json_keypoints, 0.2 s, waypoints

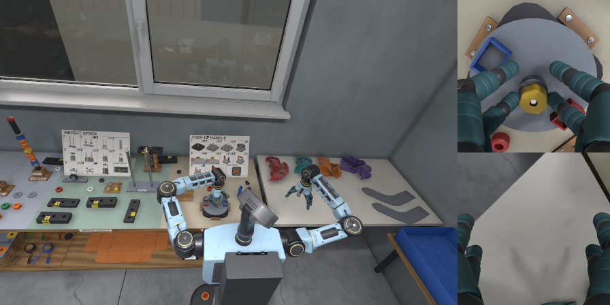R 378 -382 207, -1 0 -100, 65 76 -1, 112, tips 19 -66 131, 19 66 131, -19 66 131, -19 -66 131. L 464 68 66, -6 -5 -100, -62 78 0, 28, tips 19 23 131, 19 -22 131, -19 -21 131, -19 21 131. Base. Camera -457 186 1236, 76 -12 -64, -7 -99 10
{"right": {"points": [378.8, -381.6, 326.8, 335.5, -432.1, 207.1, 420.6, -331.6, 206.4], "thumb": [18.6, -65.9, 131.1], "index": [18.6, 65.8, 131.2], "middle": [-18.6, 65.8, 131.2], "ring": [-18.6, -65.8, 131.2]}, "left": {"points": [471.8, 74.5, 185.6, 449.2, 87.0, 66.0, 479.2, 49.2, 66.1], "thumb": [18.5, 22.5, 131.3], "index": [18.6, -22.0, 131.1], "middle": [-18.6, -21.4, 131.1], "ring": [-18.6, 21.3, 131.3]}, "base": [0.0, 0.0, 0.000]}

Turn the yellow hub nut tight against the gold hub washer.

{"right": {"points": [378.8, -381.7, 326.7, 335.6, -432.3, 207.1, 420.6, -331.7, 206.3], "thumb": [18.6, -65.8, 131.2], "index": [18.6, 65.7, 131.2], "middle": [-18.6, 65.7, 131.2], "ring": [-18.6, -65.7, 131.2]}, "left": {"points": [471.9, 73.5, 186.1, 445.0, 88.1, 66.4, 484.3, 45.3, 66.5], "thumb": [18.5, 27.3, 131.2], "index": [18.6, -27.3, 131.0], "middle": [-18.6, -21.9, 129.0], "ring": [-18.6, 20.5, 129.6]}}
